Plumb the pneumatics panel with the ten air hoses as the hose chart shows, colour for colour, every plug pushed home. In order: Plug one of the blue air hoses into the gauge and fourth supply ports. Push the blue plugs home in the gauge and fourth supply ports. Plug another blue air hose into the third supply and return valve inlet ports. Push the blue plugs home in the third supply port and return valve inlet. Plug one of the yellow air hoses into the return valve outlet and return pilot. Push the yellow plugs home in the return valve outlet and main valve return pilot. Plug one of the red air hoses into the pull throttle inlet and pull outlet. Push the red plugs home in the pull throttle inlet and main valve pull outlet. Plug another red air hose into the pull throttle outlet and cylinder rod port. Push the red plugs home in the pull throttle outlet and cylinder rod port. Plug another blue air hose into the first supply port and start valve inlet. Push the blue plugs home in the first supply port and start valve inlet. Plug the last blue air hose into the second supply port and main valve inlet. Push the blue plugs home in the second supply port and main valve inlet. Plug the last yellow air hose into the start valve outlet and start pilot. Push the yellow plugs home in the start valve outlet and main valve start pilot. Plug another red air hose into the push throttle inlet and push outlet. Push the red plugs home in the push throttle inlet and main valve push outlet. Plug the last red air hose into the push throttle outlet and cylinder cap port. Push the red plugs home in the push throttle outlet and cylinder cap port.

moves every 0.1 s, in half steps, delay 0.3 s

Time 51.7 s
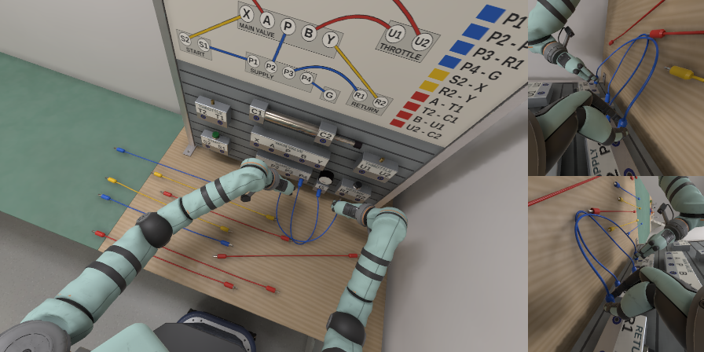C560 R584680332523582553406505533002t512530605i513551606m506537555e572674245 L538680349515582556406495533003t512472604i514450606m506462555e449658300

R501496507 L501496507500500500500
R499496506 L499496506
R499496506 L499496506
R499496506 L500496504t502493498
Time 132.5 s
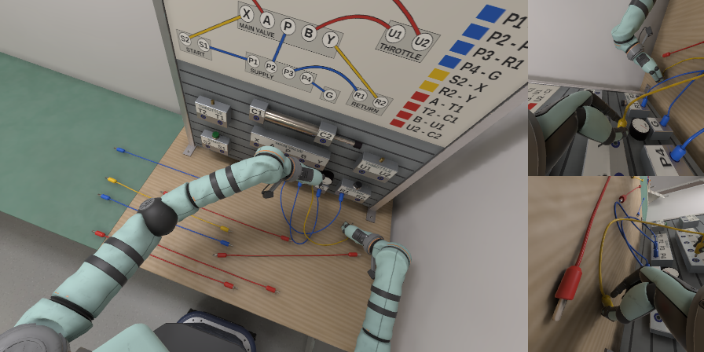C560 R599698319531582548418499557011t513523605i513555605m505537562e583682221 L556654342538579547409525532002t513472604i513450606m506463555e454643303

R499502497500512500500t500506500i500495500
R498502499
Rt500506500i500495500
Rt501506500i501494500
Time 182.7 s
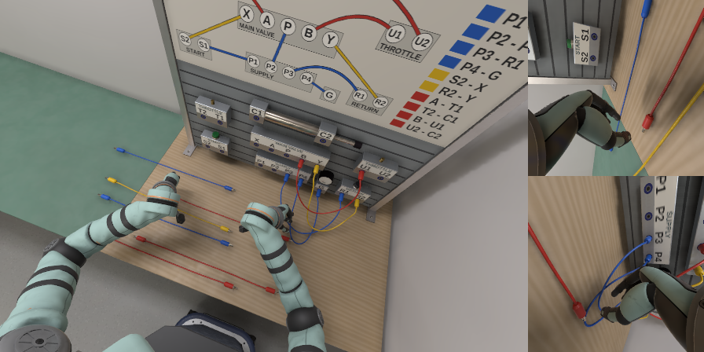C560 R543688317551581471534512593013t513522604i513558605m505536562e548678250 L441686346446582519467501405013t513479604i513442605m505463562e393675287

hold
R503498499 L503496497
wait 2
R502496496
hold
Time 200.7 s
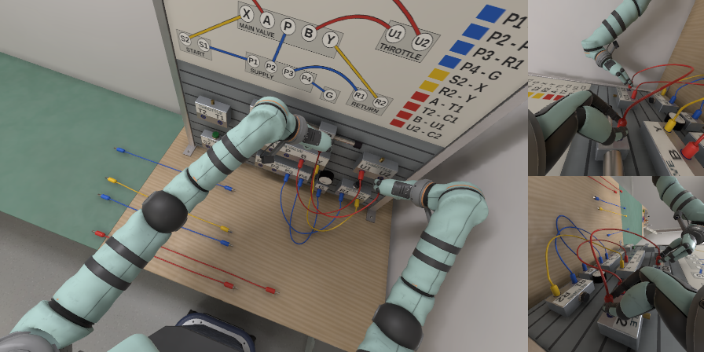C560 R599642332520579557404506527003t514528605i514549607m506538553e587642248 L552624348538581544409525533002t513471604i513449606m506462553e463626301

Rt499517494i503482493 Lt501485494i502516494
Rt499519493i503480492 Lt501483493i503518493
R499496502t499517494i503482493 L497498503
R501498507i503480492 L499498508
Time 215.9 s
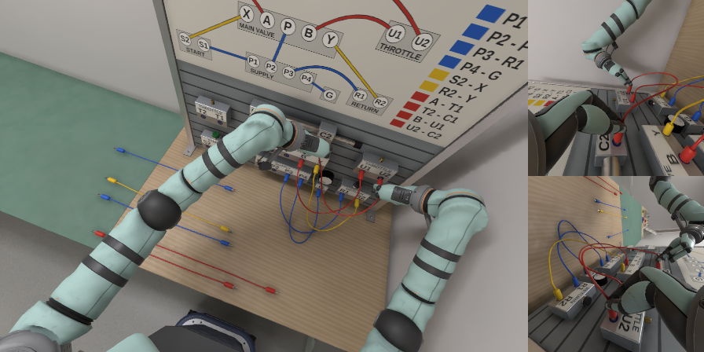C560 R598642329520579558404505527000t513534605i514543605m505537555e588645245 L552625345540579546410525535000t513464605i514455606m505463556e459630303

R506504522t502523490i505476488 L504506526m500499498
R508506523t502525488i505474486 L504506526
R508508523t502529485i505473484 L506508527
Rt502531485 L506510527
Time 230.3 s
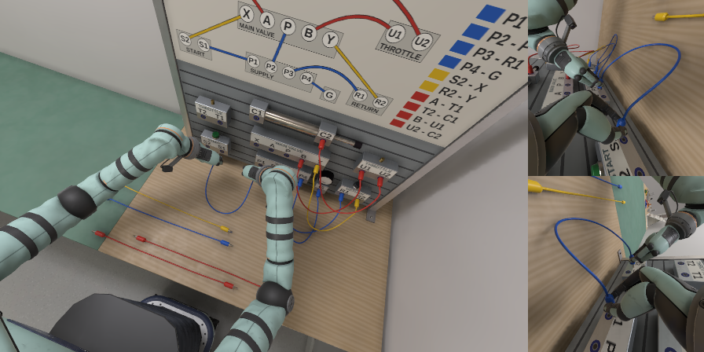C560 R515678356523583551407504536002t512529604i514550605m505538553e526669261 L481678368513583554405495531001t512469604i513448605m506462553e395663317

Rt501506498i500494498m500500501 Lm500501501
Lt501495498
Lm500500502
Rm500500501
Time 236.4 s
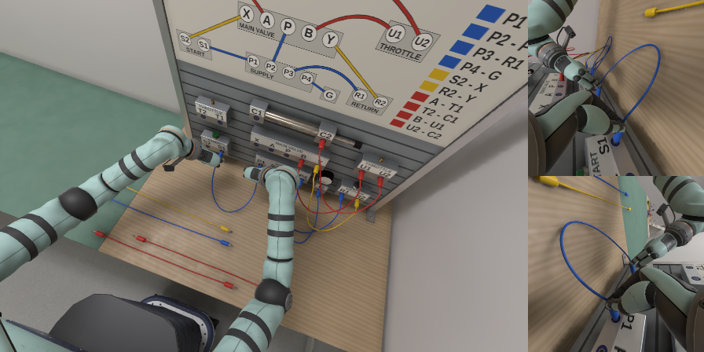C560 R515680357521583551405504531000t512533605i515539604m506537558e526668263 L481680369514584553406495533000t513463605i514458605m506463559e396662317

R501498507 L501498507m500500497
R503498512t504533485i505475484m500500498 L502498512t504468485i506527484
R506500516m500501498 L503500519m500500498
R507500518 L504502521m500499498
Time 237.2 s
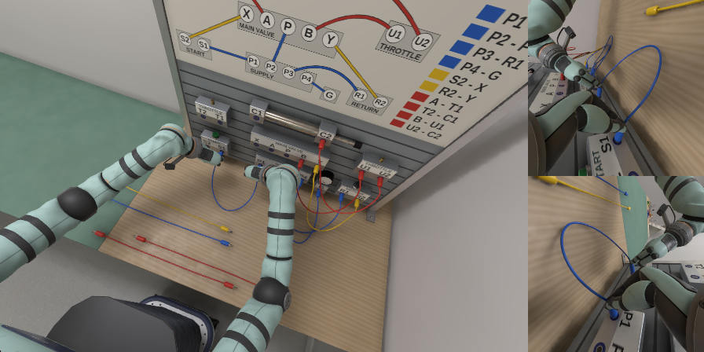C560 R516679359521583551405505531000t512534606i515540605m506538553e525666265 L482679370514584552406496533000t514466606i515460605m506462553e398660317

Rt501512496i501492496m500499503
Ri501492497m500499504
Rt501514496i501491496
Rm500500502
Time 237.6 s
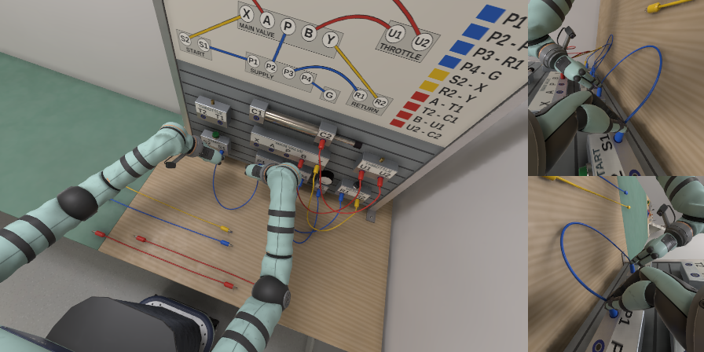C560 R516679359521583551405505531000t512533606i515540605m506537555e524665266 L482679371514584553406495533000t513466606i515460605m506462553e399659318

Rm500500502
R504506515t500514496i500492497
R501506507t500508498i499497499m500500502 L497506512t502477491i503517491m500501502
R499506502t500497499i498508501m500500503e495510496 L495506502t500497497i500498498m500502506
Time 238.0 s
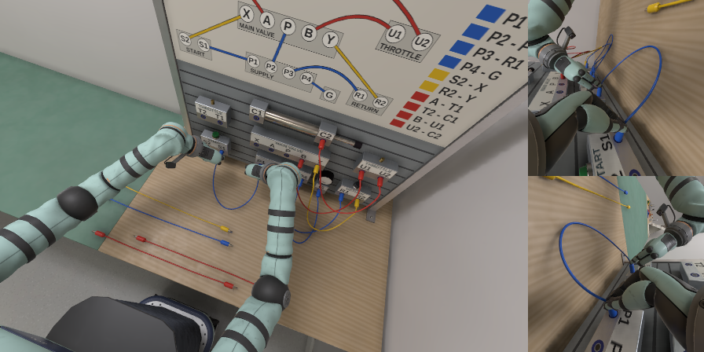C560 R516679360521583551405505531000t513533606i516540605m506537558e524665266 L482679371514584553406495533000t514466606i515460605m506462553e399659318

R497502501t501489498i498517501m500500504 L496504500t499512499i498485500m500501505
R498496499t501488498i498521501 L496498500t499514498i498483500m500501506
R497484492i497521499 L494486493t499515498i498482501m500500505
R491476485500502500500i498519499 L494474484t500507500i498484502
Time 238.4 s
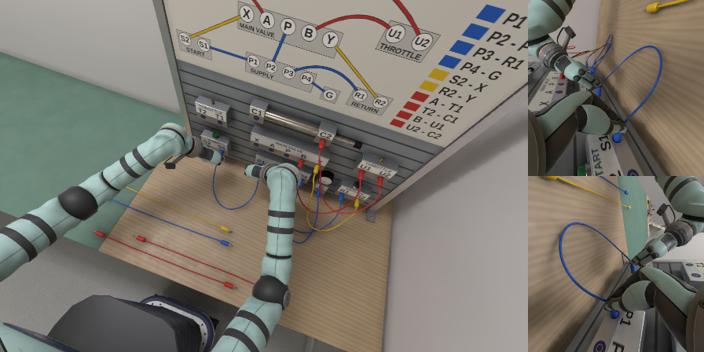C560 R516680359521583551405505531000t513528605i515543604m506537562e524667265 L481680372514584553406495533000t513470605i514455603m506464558e397660318

R486476472495508502500t500499500i499510500 L493476475496496498500t500502501i498486502
R485478459491516505500i500499501 L488480467493490497500t500499501i499494501
R479478443485526509500i500495501 L477482457489484495500i500503500
R471476431478536510500 L465482450483480495500i501506500
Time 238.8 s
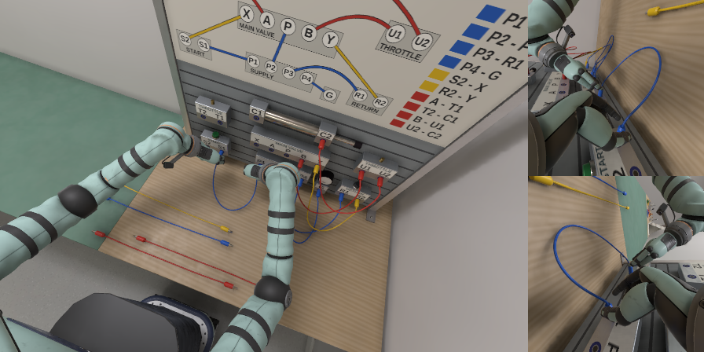C560 R515677356522584549406505534016t513521604i512563604m506537563e526667263 L480677369514584552405496531016t513480604i512438605m506464562e395661318

R468476427476540509500i500497500 L456484451481476494500
R469480430475540509500e521490487 L448484454482472497500i500503500e466528492
R469484435473542506500 L439486459483470499500
R470486439475544502500 L428490465485468500500
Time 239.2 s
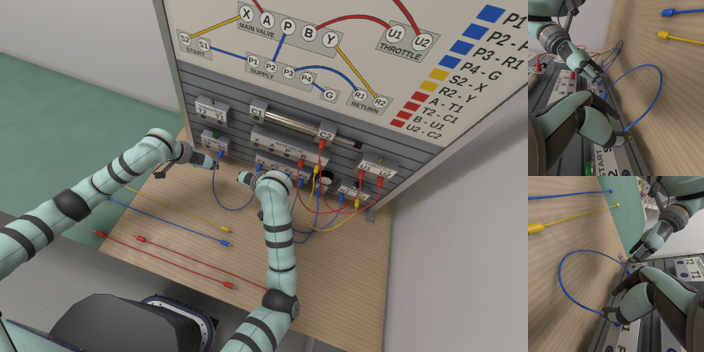C560 R509672342527591531417505556013t513522604i513558605m506537563e532668257 L473674359510589545401503517013t513479605i513441605m506464562e388667317

R471490442478542499500 L417494471486466503500
R472494444482542497500 L408496476487464505500
R471500451486540492500 L404500480491462507500
R473504456490538489500e510464513 L400502485493462510500e438504493
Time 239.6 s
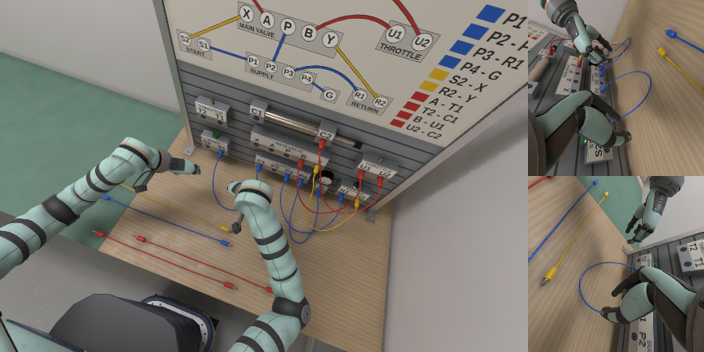C560 R503670327531595506439515578013t513522604i513558605m506537563e537663255 L458672351501593536400504492013t513479605i513443605m506464562e377672315

R477508462494536489500e504468515 L398506489497462512500e437502490
R478512466497536488500e504468517 L399510491502460512500e433500489
R479514469502534486500 L398512493503460512500e432498486
R480516472506532485500 L400514494505458513500e434496482
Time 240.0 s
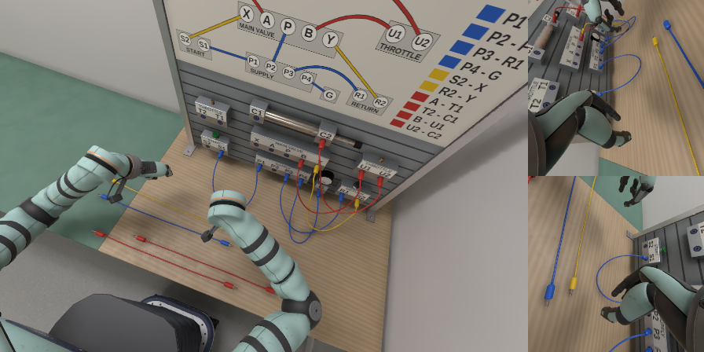C560 R498672317537592489466525591013t513522604i513558605m506537563e541654257 L436673347486594530407498464013t513479605i513443605m506464562e362673313

R481520472509534484500 L403518493508456512500e438498478
R482524475512534483500e488450532 L407522493510456513500e443500475
R485526480514532482500e483434539 L415524494513454514500e455504474
R486526483518532484500e475428544 L427526492514454513500e470510474
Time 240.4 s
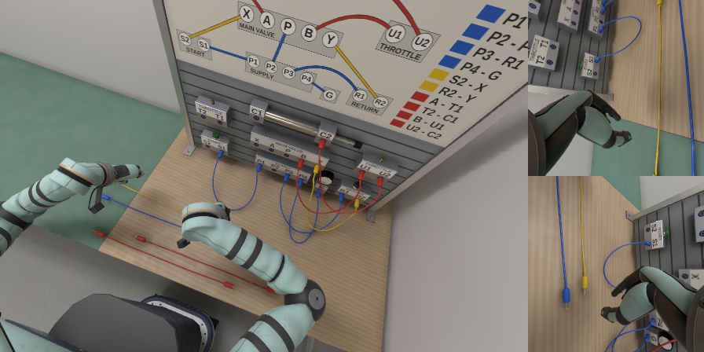C560 R494676310544588482494523597013t513522604i513558605m506537563e540646262 L413677345470591527423493436013t513479605i513443605m506464562e347673309

R488526486520530485500e464430548 L442530492515454511500
R492524488519528486500e454434546 L459530495516456509500
R497520492515524491500e456452536 L475524498514466508500
R498512495511516494500e468472523 L488516497508476506500
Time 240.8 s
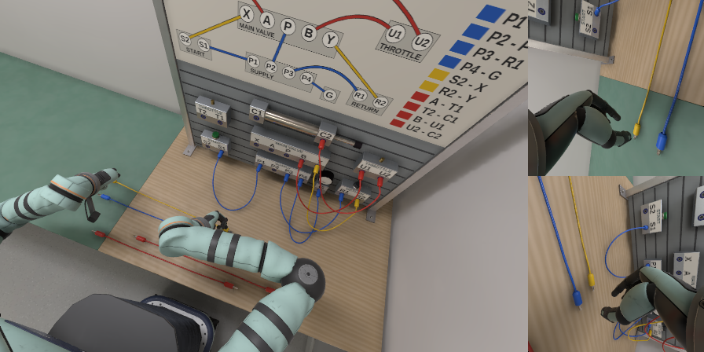C560 R491683307553583482522507597013t513522604i513558605m506537563e535630271 L395684344452585522454497411013t513479605i513443605m506464562e340676303

L495508496505488504500
R501498498500502500500
hold
hold
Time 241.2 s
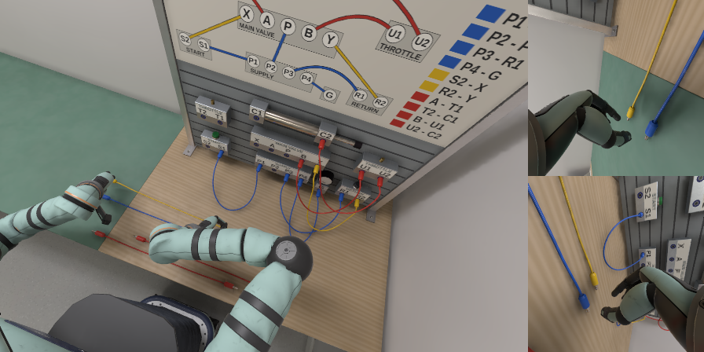C560 R491686306555582483532499595013t513522604i513558605m506537563e528622277 L393687344447582519467501405013t513479605i513443605m506464562e343681298

hold
hold
hold
R500498496 L503496497
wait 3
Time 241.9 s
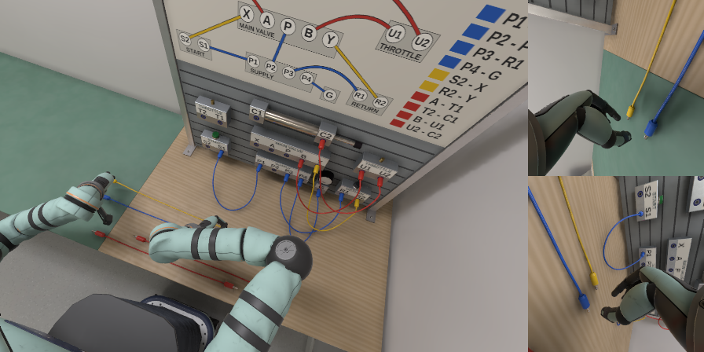C560 R491686306554582482532499595013t513522604i513558605m506537563e528623277 L393687344446582520467501405013t513479605i513443605m506464562e343681298

R501516494e494506504 L501512487
R501536492500502500500e491512507 L501530478500498500500
R499544491 L500540476
R499544491 L499540478
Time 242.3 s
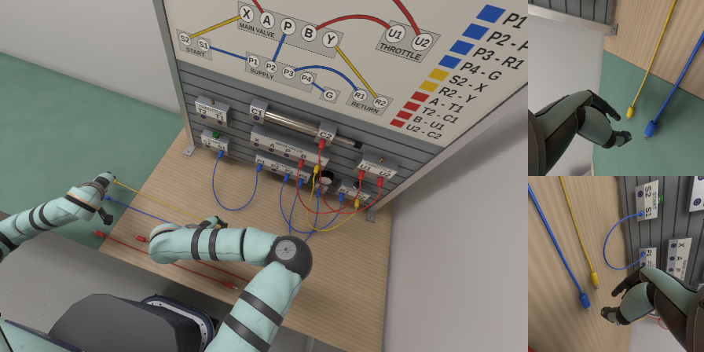C560 R491687306554582482532499595013t513522604i513558605m506537563e527623277 L393688343446582520467501405013t513479605i513443605m506464562e343682298

R501536494 L499532487
R502522496t500502500i500499500 L501520494t500497500i500503500
R501510498t500504500i500497500 L502510496t500494500i500505500e492488508
R499502497t500504500 L501502498e496490509
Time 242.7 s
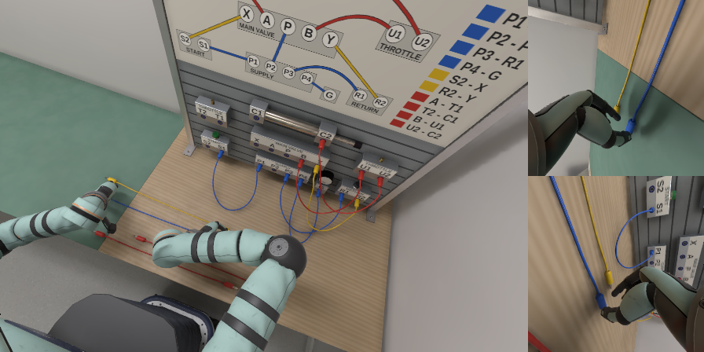C560 R491697305554582481533500594013t513522604i513558605m506537563e526629278 L393697339446582519468501405013t513479605i513443605m506464562e339681296

Rt501504500i500497500 Lt501494500i500505500
R500500500t501505500i500496500 Lt502493500i501505500
Rt501505500 Li501506500
R501500498t501505500i500496500 Lt501493500i501507500
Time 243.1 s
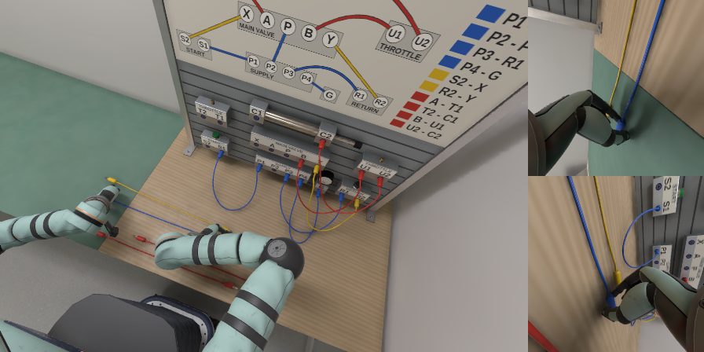C560 R491699304554582482533499594009t511524604i513556605m506537563e525630278 L393699339446582519468501405007t511475605i513446605m506464562e338680296

Rt501505500i500495500 Lt501495498i501506498
Rt501505500i501495500 L499502497t502490496i502511496m500500498
Rt501502499i500498499 Lt503485494i503515494m500500497
Rt501506498i501493498m500500499 Lt502486495i503516494
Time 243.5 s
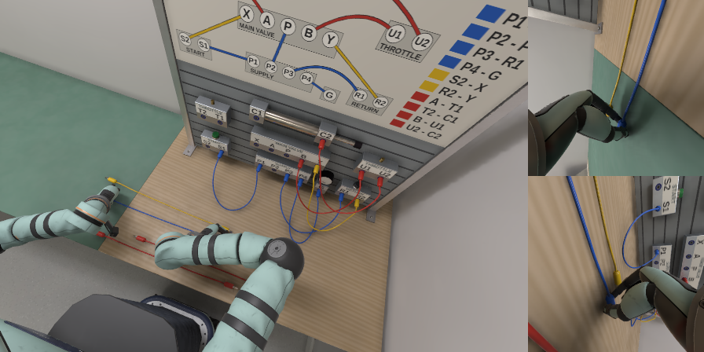C560 R491699305554582482533499594004t512528605i513554606m506537563e525630278 L393699339446582519468501405002t512471606i513448607m506464562e338680297

Rt502511496i502488496m500500497 Lm500500497
Rt502514495i503485495
Rt502512496m500500497 Lm500500497
Rm500500497
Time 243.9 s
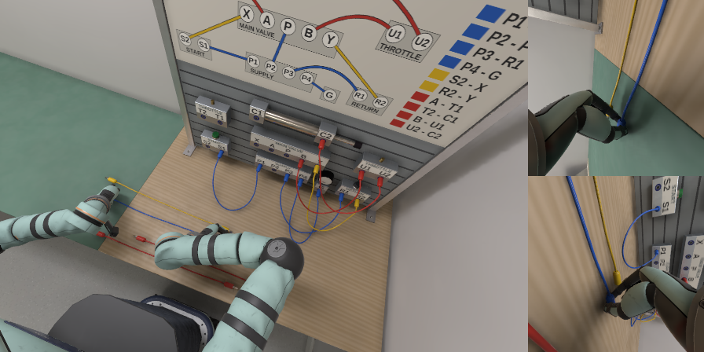C560 R491699305554582482533499594002t512530604i513553606m506537562e525630278 L393699339446582520468502405001t512469604i513448606m506464559e338680297

R499496497 L503498499498502499500
R494480499491494501500m500500497 L510484507495510502500m500500497
R490456502482486501500 L524466515489520504500
R488428508473478502500t501508498i501490497m500500497e518468488 L546446520486532503500t501488496i502514495
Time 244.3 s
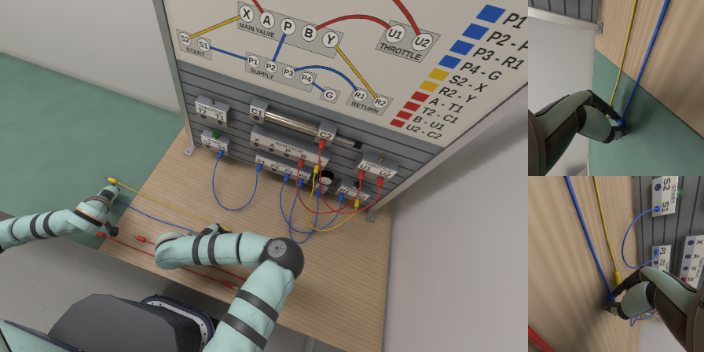C560 R491699305554582482533499594001t512532604i514552606m506537558e525630278 L393699339446582520468501405001t512469604i513449606m506464556e338680297

R486408512468472504500t501507498i500491497e522464485 L566434518483542504500t501492498i501510497m500499499
R490402513467468505500t501509497i500490497m500500498 L581434509481544503500t501493498i501509497
R494408513469468506500t502511496i501489496m500501498 L590440499482542501500t501491497i501511496
R502414510473470506500t502512496i502488496 L594444488486540498500t501489496i501512496
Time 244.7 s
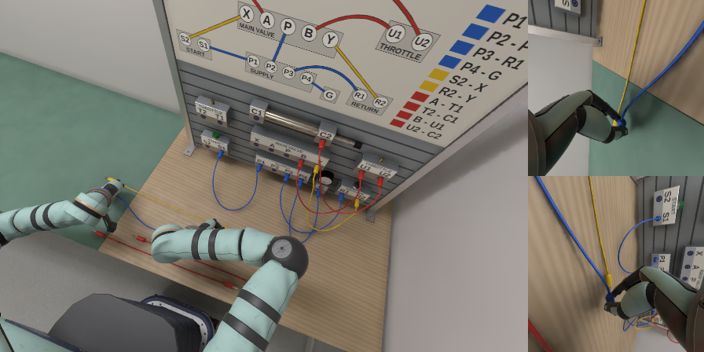C560 R488685307557579475517518597002t512530605i514552605m506537555e528622276 L403689343448582524447491416001t512470605i513449606m506463554e343674306

R506420507478470506500t502513495i503486495e522480479 L596450480489536495500t502487496i502513496
R509424504482472507500i502487495e522490479 L597454472490534493500t502486495i502514495
R513430501486474507500 L599458468490532493500t502485495i503515495
R518436499489474506500 L598462466492530492500
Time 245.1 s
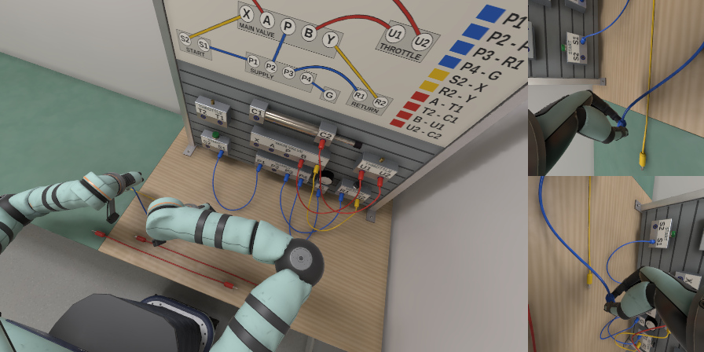C560 R488668309559576473496536593002t512531604i513551605m506538553e533615272 L421679343455585528426483435002t512470605i513449606m506463553e359668316

R520440498491472507500 L595464461495528491500e583492505
R520442493495472507500 L594466458498528490500e584498497
R523444492498474506500 L593466455498526490500e582496492
R524446491498474506500 L593466455498526488500e581494485
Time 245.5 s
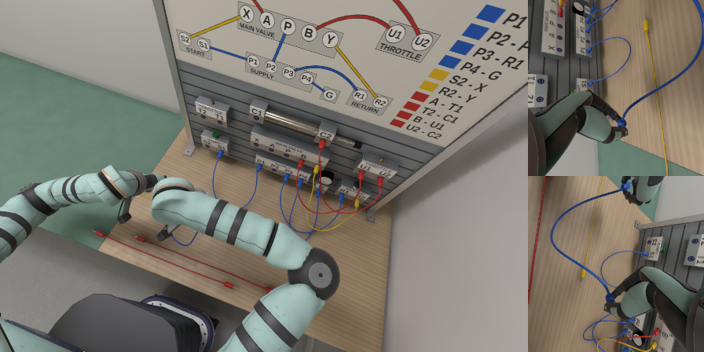C560 R491653310560577478474545586002t512530604i513551605m506538553e538612266 L443670336466589532412483455001t512470605i514450606m506463553e377663320

R524450489498472506500t501511496i502489496 L592466453500526489500e576496481
R527452488500470504500t501510497i502490497 L590468452503526488500e573494477
R530454487505470504500t501506499i501494499 L589468449504528486500e560480487
R529458484507468503500m500500501 L588468447506528485500e542456503
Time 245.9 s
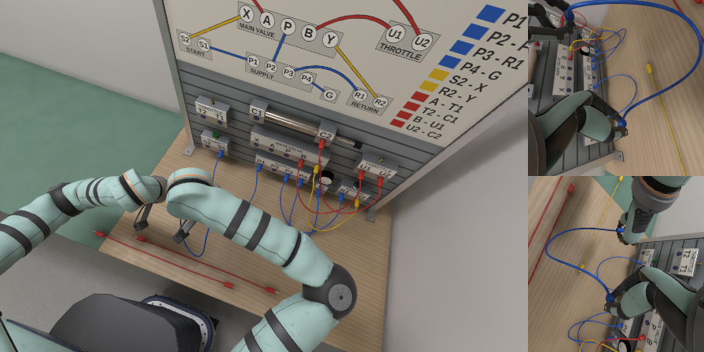C560 R497641309559580489454545577002t512530604i513551605m506538553e544612260 L465664327479591536404488475001t511470605i515450606m506463553e395661318

R529460482507464503500t501508498i501493498 L586468448509530484500e535440511
R529460482508460501500t501509497i501491497 L582468451509532484500t504485495i501515494m500500499e528436510
R529464482512458498500t501510496i501489496 L575470452512534483500e523440508
R525472482514456497500t501512496i501488496m500500499 L562474457514536482500e515460505
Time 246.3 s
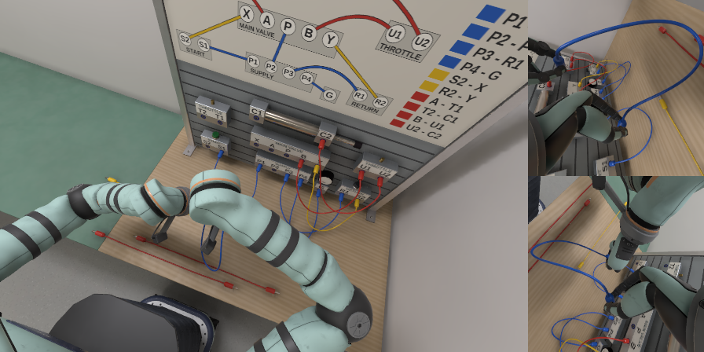C560 R504632306557582507434540564002t512530605i513552606m506538553e550615251 L486657316495590542400496495001t511470605i515450606m506463553e406651318

R520480485514456497500t501513495i502488496 L545480467513534484500e506476502
R510486491512464497500t501514495i502487495 L526488481510528487500e495484507
R502492494509478495500t502514495 L510492491508518491500e491496507
R499496497503490497500t502511496i502489496 L501496498505510493500e495504502
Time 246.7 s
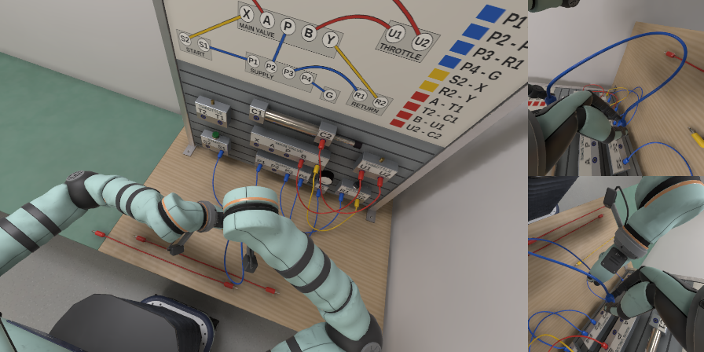C560 R511625303548580537415534539002t512530604i513551605m506538553e554623244 L504651306518585550403507524002t513470605i513450606m506463552e411640319

Rt501507498i501493498 Lt502489497i501510497
R496496498t501506498i501494498m500500501 Lt502492498i501507498m500500501
R496498498
Lt501492498m500500502
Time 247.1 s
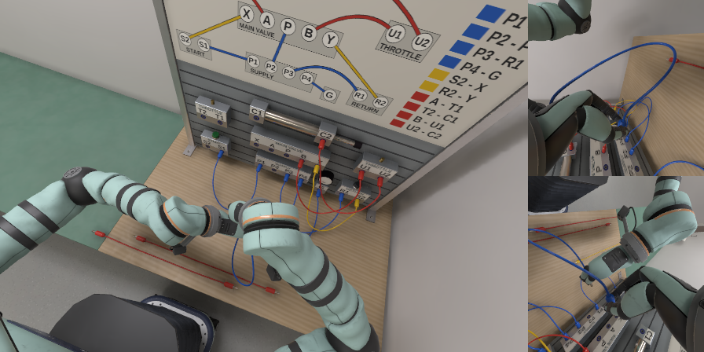C560 R511624303545577545411534531002t512530604i513551605m506538553e554626243 L506650305527581551406510533002t513471605i513450606m506463552e410639320

Rm500500501
hold
hold
hold
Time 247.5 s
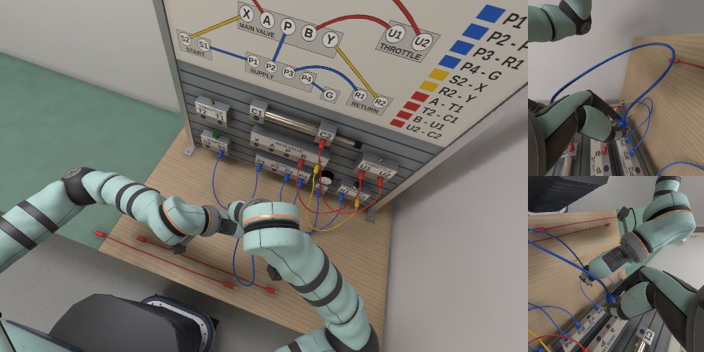C560 R511624303545577545411534532002t512530604i513552605m506538554e554626243 L506650305527581551406510533002t514471605i513449606m506463554e410639320

hold
R496496498 L494496498
hold
L496498500
hold
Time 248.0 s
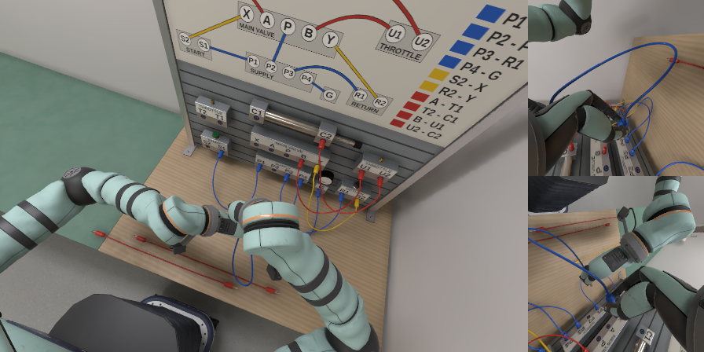C560 R511624303545577545411534532002t512530604i513552605m506538554e554626243 L506650305527581551406510533002t513471605i513449606m506463554e409639320

R496496498
Lt500492497
Re491522520
Re481542540
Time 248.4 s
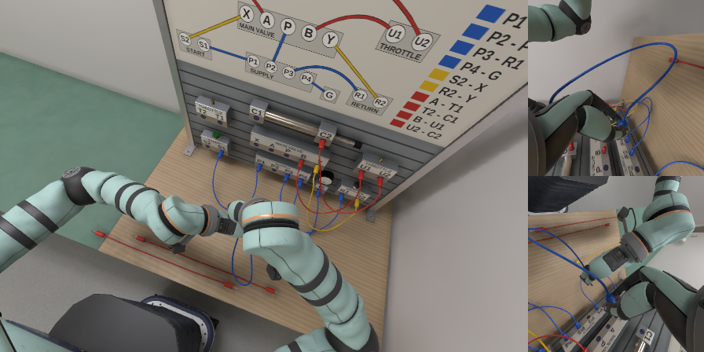C560 R511624303545577544411534532002t512530604i513552605m506538554e554626243 L505650305527581551406510533002t513471605i513449606m506463554e409640320

R496498500e477548544
Rt501508498i501493498e473542543 L496496498
Rt501509497i501491498e473536538
Rt501511497i501490497m500500499e475530533
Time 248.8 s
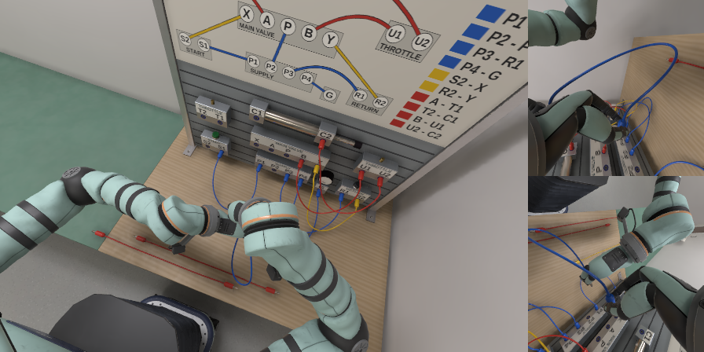C560 R511624303545577545411534531002t512530604i513552605m506538554e551633249 L505650305527581551406510533002t513471605i513449606m506463554e409640320

Rt501512496i502488496
Rt501508497i501491497
Rt501506498i501494498
Rm500500501
